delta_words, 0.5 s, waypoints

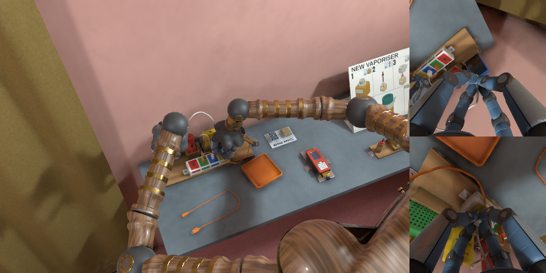R -7 1350 945, -23 97 6, -92 -20 -34, 3, tips 0 -12 178, 16 0 179, 0 10 178, -14 0 179. L -209 1177 852, -23 90 38, -86 -1 -51, 2, tips 0 10 178, 14 0 178, 0 -11 178, -12 1 179. Base. Camera 1425, -5 80 60, 100 6 0

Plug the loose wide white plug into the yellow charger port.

R right 1 down 11 close 3t500520486i468500477m500472479r531500479 L close 2t500480486i469499478m500531478r532499477 B500500500
